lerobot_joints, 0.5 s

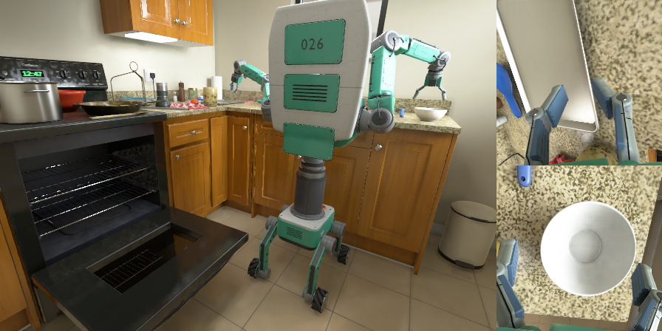R joints 161 -13 -41 96 37 -64 -47, 492 -442 1034, 34 0 -94, 0 -100 0, 116. L joints 114 26 -113 50 -89 83 96, 427 880 1033, 24 46 -85, 2 -88 -47, 32. Torso joints 97. Base. Camera -1264 -453 1105, 78 54 -32, 58 -82 2
{"right_j1.pos": 161.2, "right_j2.pos": -12.8, "right_j3.pos": -40.7, "right_j4.pos": 96.4, "right_j5.pos": 37.3, "right_j6.pos": -63.6, "right_j7.pos": -47.2, "right_grip.pos": 100, "left_j1.pos": 114.0, "left_j2.pos": 26.4, "left_j3.pos": -113.3, "left_j4.pos": 50.2, "left_j5.pos": -88.6, "left_j6.pos": 83.0, "left_j7.pos": 96.4, "left_grip.pos": 28, "t1.pos": 97.3, "forward.pos": 0.0, "left.pos": 0.0, "turn_left.pos": 0.0}

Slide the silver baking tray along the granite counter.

{"right_j1.pos": 161.2, "right_j2.pos": -12.8, "right_j3.pos": -40.7, "right_j4.pos": 96.4, "right_j5.pos": 37.3, "right_j6.pos": -63.6, "right_j7.pos": -47.2, "right_grip.pos": 100, "left_j1.pos": 108.9, "left_j2.pos": 30.5, "left_j3.pos": -108.3, "left_j4.pos": 50.4, "left_j5.pos": -85.5, "left_j6.pos": 77.5, "left_j7.pos": 93.7, "left_grip.pos": 26, "t1.pos": 97.3, "forward.pos": 0.0, "left.pos": -0.2, "turn_left.pos": 0.0}
